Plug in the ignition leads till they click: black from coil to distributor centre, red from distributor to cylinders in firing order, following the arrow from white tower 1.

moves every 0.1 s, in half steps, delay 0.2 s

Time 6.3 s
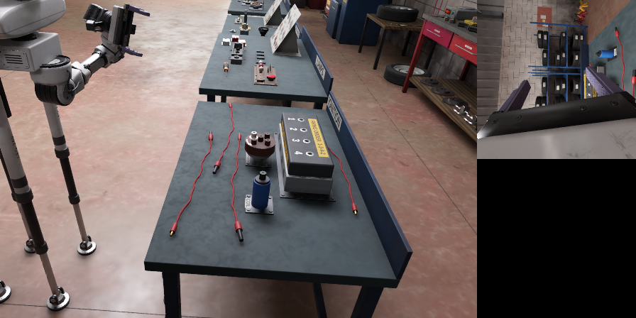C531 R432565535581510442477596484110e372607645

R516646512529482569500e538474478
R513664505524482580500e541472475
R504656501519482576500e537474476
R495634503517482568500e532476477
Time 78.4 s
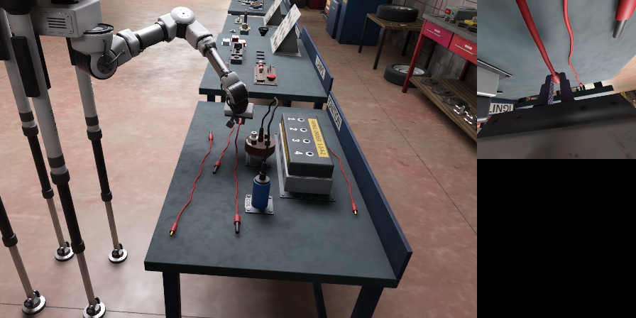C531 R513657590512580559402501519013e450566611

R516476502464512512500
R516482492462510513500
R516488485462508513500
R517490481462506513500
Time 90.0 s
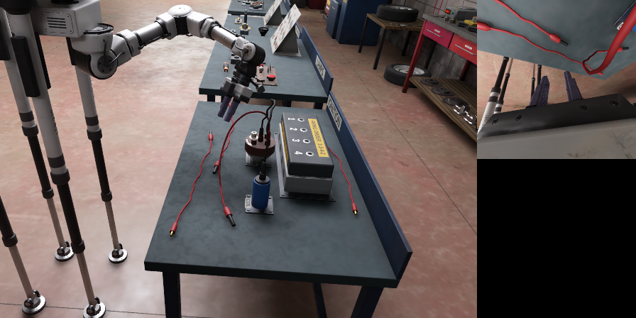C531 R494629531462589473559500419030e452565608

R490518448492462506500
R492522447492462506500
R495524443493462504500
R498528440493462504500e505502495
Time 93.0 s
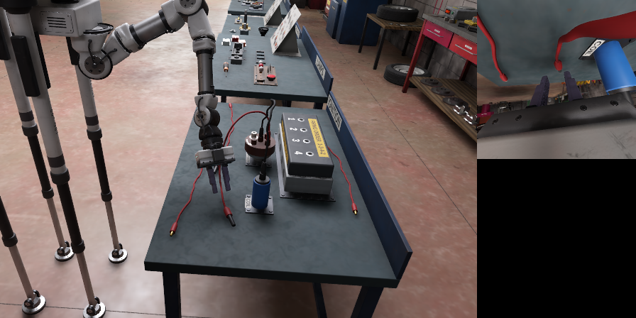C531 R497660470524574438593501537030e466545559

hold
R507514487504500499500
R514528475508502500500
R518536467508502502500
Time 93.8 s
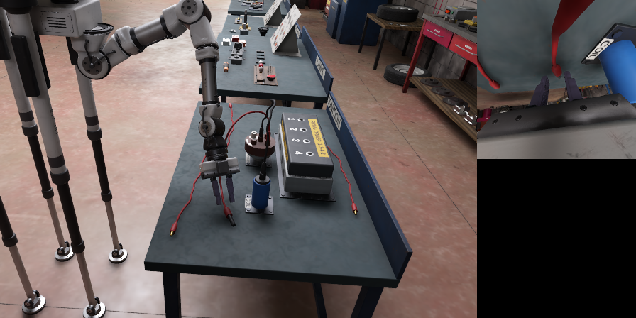C531 R501667464523577441593500536030e469548549

R506526485
R504516491
hold
hold
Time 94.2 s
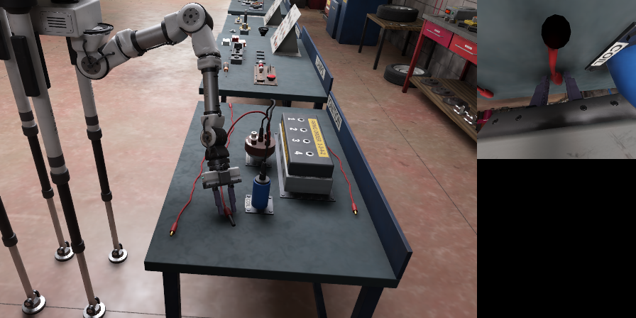C531 R502673460522578441594499535030e471553543

hold
hold
hold
R502502500
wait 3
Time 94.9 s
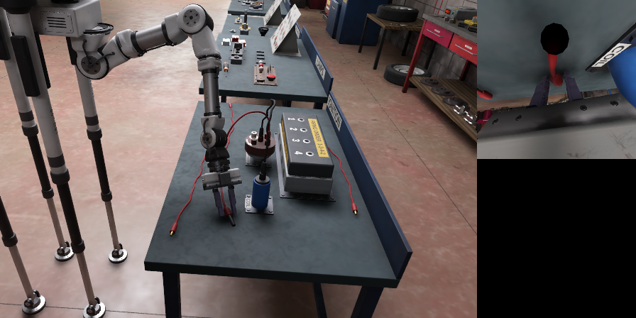C531 R502674460523578441594499535030e471554542

R500500500500500500470
hold
hold
hold
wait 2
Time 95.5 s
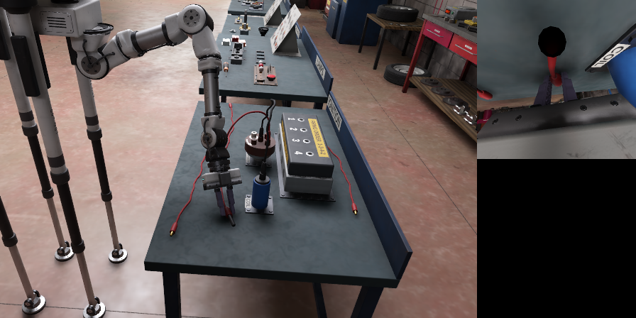C531 R502674460523578441594499535019e471554543

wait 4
R500480502
R499460506502502500500
R496454509504506501500
R493464511503508503500
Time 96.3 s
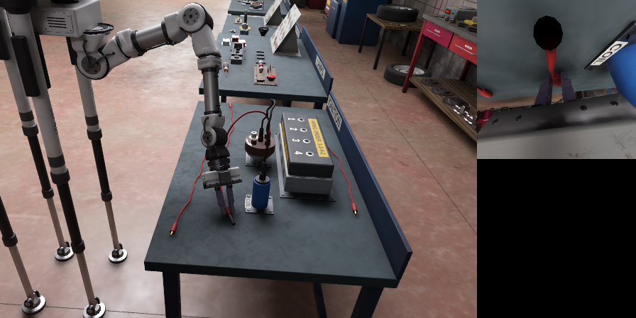C531 R502671460523578441594499535018e471553543

R495470511503508503500
R495470511503510503500
R493470511504510501500e493488529
R494466515506510501500e495494546
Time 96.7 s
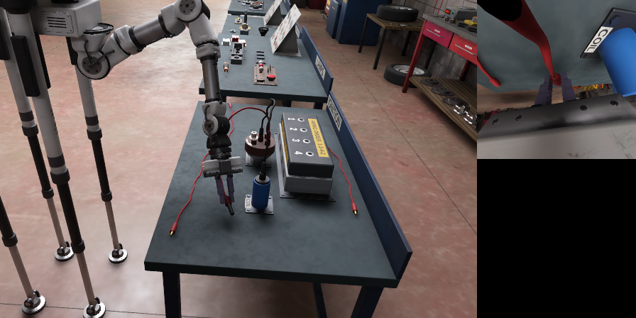C531 R501663463518580443595500530018e468546547

R489450528512518501500e496506583
R487432544516528502500e494516610
R484426550516534502500e489516604
R482426549516534504500e487516587
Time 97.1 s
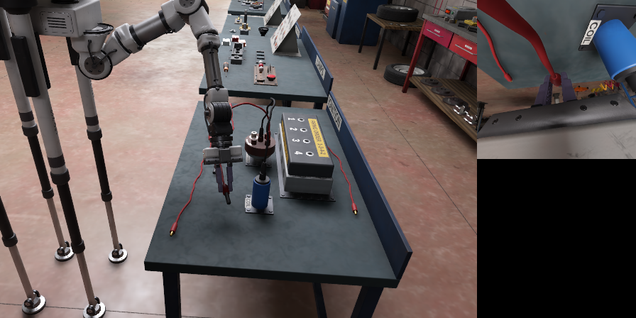C531 R499655467512584446598499520018e467545557

R480430547518534502500e490522574
R484432548518534500500e493528562
R491434547519536498500e496530550
R495436546517536498500e499534539
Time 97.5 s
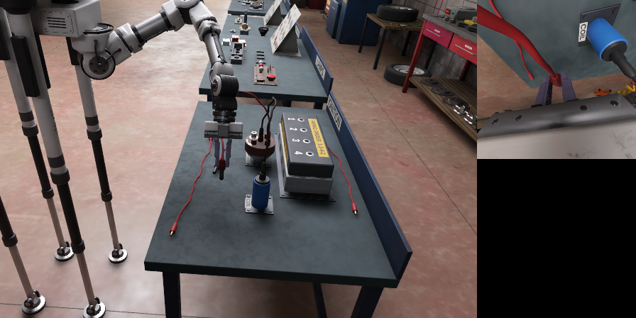C531 R496640477499590456600499496018e464548576

R499440545517536498500e503536530
R504446544517534498500e505532520
R507450539515532497500e508528510
R510458533514530495500e507524506
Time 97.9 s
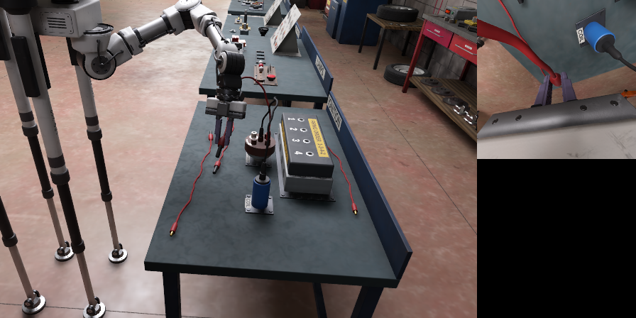C531 R495627487492595469596499472018e463554585

R510468527511524497500e506516501
R508478518507516498500e506514499
hold
R500498502
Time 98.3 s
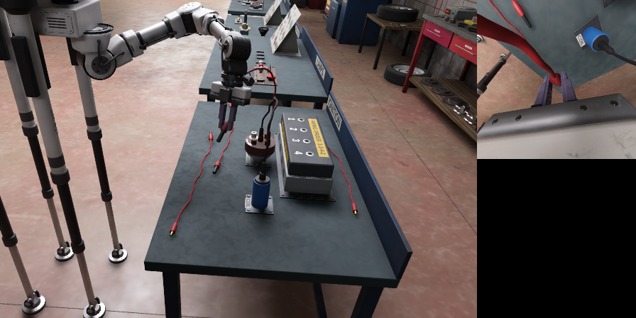C531 R497618494490597479589500454018e464559587

hold
hold
hold
R506490508504508499500
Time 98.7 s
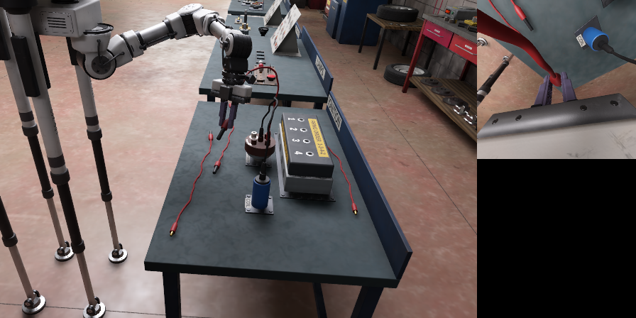C531 R497618494489597480588500453018e465560587

R512480517507516496500
R518470527510524494500e501498496
R525464535512528493500e505508497
R532460539513532491500e503502495
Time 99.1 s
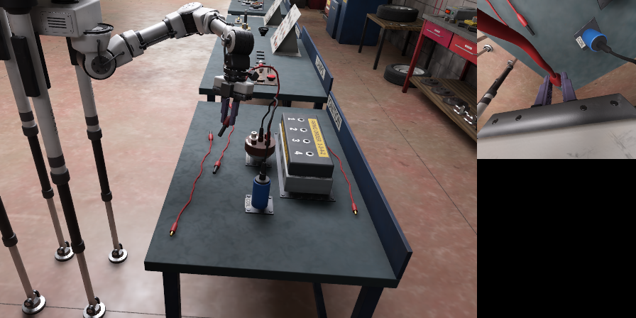C531 R499615497490598484584500446018e465559587

R536460538513536489500
R539462536513536487500
R543462537512536486500
R544464537510536486500
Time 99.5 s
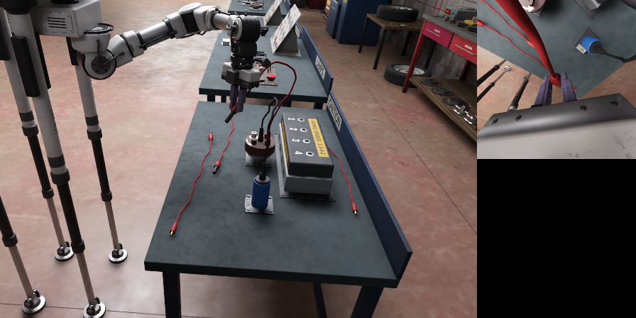C531 R506607504494600494569500428018e465559586

R547464536510534486500
R547466534510534484500
R546468532508536483500e491484504
R546472532506536485500e490486508
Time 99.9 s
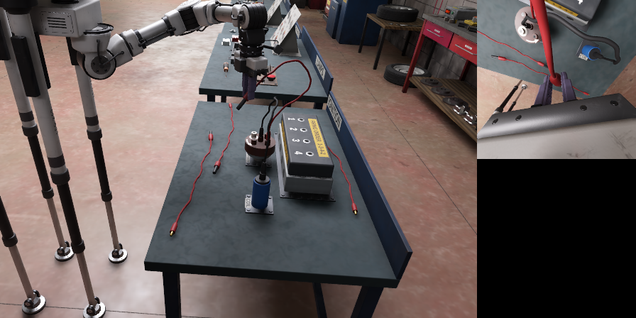C531 R515599512504600502549500413018e464556585

R546474530506536485500
R547480526504536483500
R546484521504534483500
R545490519502534482500
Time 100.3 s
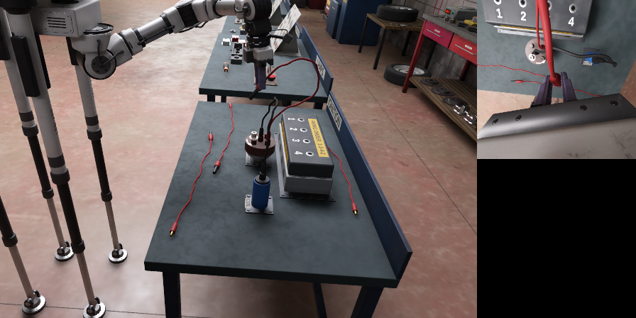C531 R525593518516599504524500403018e463554586

R543494517500536484500
R542500514500536484500e495512519
R540504512500536484500e495514521
R539510507498536481500e496522524
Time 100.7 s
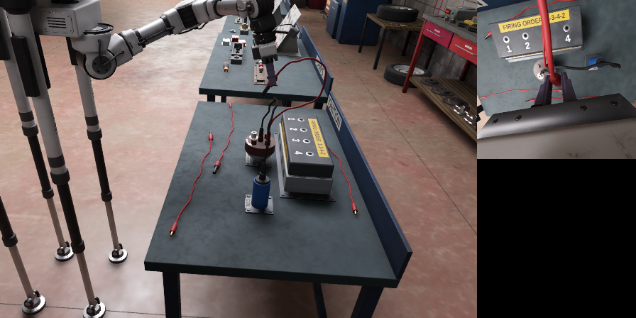C531 R534591522528596500499500400018e462556589

R538514505496534483500e498530524
R538520503496534485500e501536521
R537524499496536485500e501540521
R536530496494536484500e501546523
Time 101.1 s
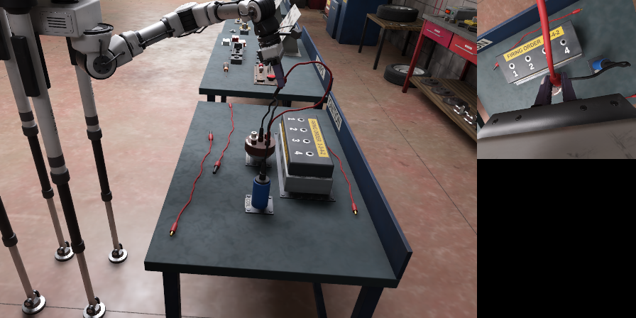C531 R542594524538592490474500403018e461560594

R536534494492536484500e501550521
R535538492492536484500
R533542490491534486500
R532544487489534487500
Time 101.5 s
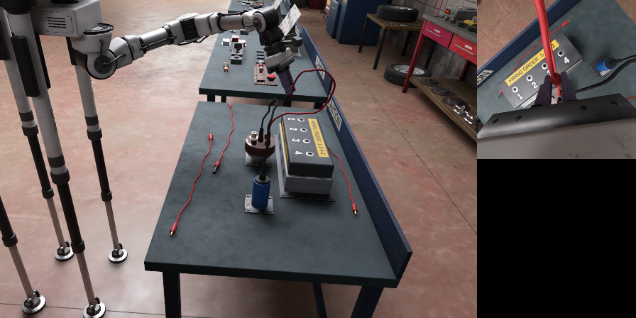C531 R550600523543587475450500414018e462569598

R530546487489536487500
R530548487489536487500
R528548486489536487500
R531548481486534488500e510558484
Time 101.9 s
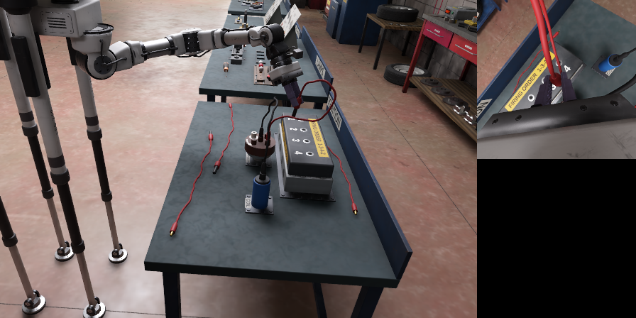C531 R556609520543580458429501429018e463582600

R533550473486534490500
R537552457489528493500
R540550444493520494500
R534540446497510497500
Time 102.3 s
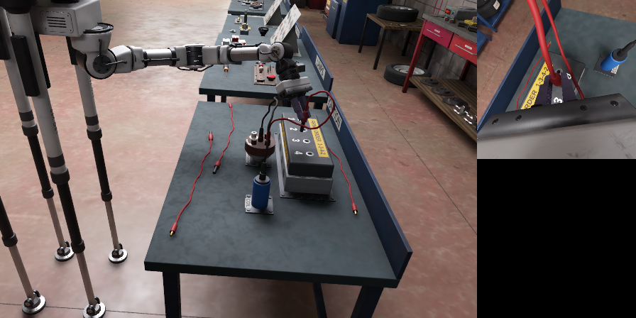C531 R563620516535573441414500449018e465595596

R522528460
R509514480
hold
hold
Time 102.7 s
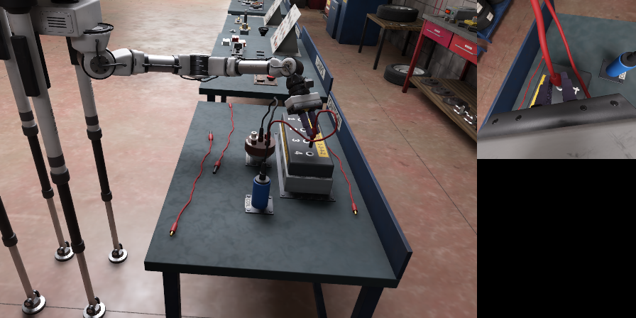C531 R569627506532571437411500455018e471601584

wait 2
R502514500499500498500
R502528500
R502530500e500510502
R500522500
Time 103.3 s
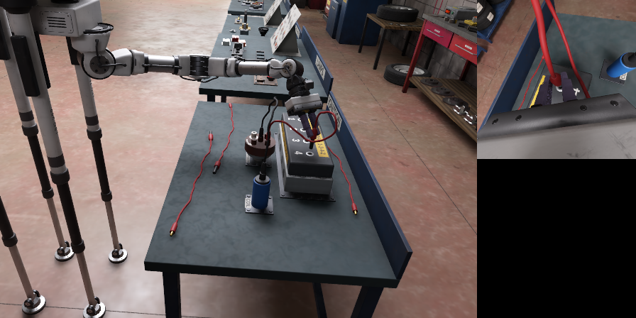C531 R569628506533570437411501454018e471602584

R500516502
R500516500
hold
hold
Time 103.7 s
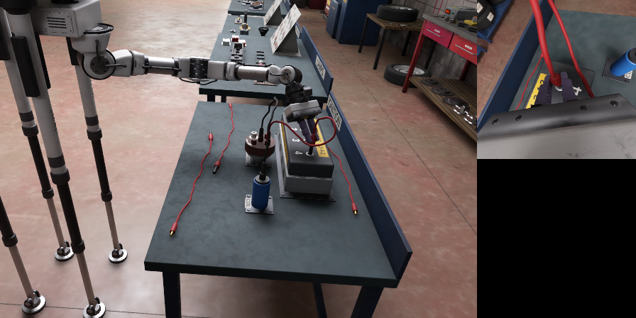C531 R569633506533570437411501454018e470604584

hold
R500510500500500500500
R500520500
R502528500502500500500
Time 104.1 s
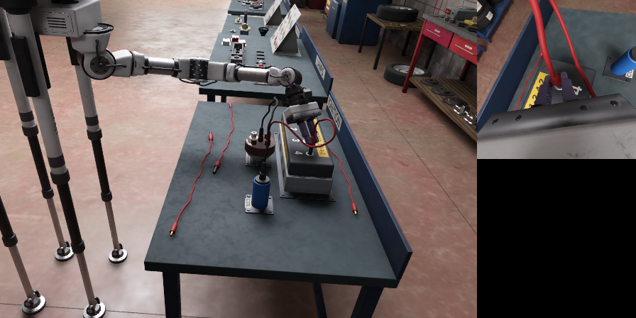C531 R569635506533570437411501454018e470604584

R502530500
R502540499503500503500
R502546499
R502548499505500503500
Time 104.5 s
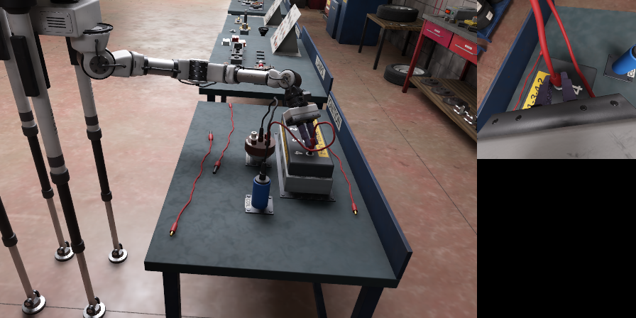C531 R569637506533570437411501454018e470606584

R502558499
R505568497507500506500
R505574497506500508500
R505564497
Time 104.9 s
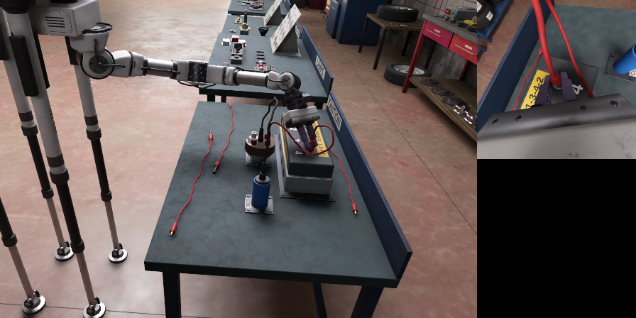C531 R569639506534570437411502454018e470608583

R503552497
R502536499506500501500
R502522499504500501500e499494504
R502508500502500500500e499492506
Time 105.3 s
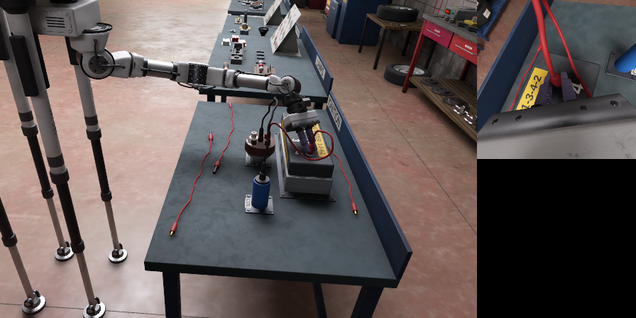C531 R569642506532571437411500454018e470609582

R500498500500500498500
R500496500
hold
hold
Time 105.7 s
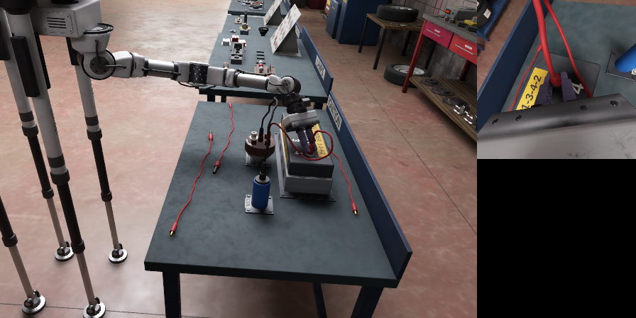C531 R569642506533571437411501454018e470608583

R502496500500500500510
hold
hold
hold
hold
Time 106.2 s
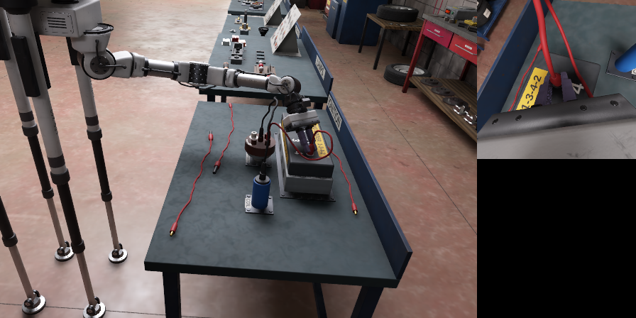C531 R569642506533571437411501454024e470608583

hold
hold
hold
R498502500
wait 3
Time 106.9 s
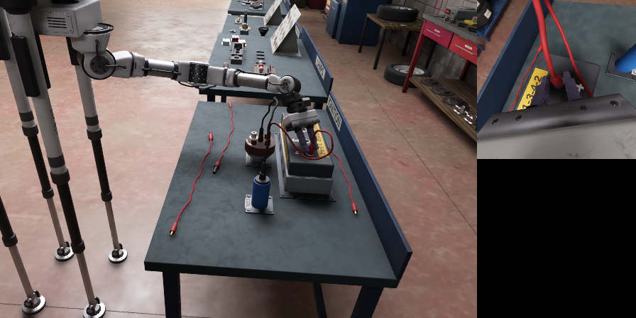C531 R569642506533571437411501454028e470608583

hold
R492484515
R484466531
R477442552
R473428561502498500500e478464556
R473416568505496503500
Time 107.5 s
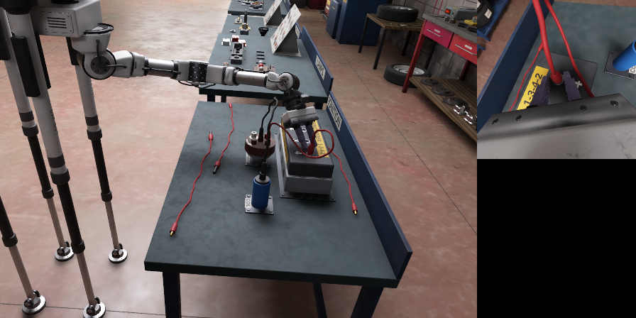C531 R568639509533571437411501454028e468607587

R477410569509494504500
R482406566513490507500
R486406565516486510500e493422519
R485412560518482512500e493412513
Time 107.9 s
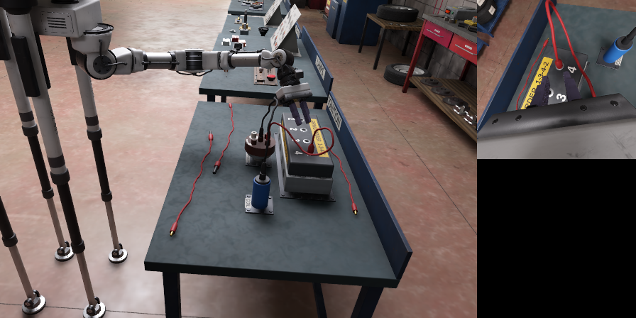C531 R562622522534573441412502452028e464598597

R482426557519476515500
R478452550521470517500
R472474539519468517500
R468492529517468516500
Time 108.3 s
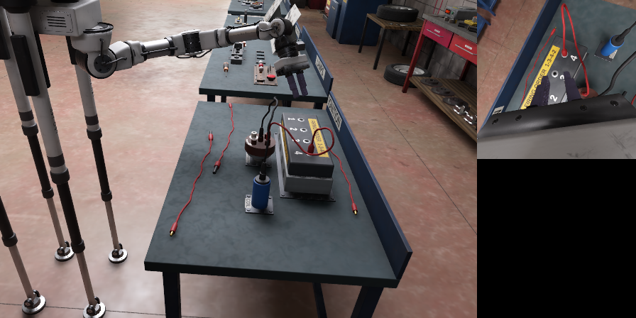C531 R559604535534582455420501441028e462582601

R465502525517468516500
R464510520514466518500
R463516516512466517500e492470500
R461522515512466519500e492472498
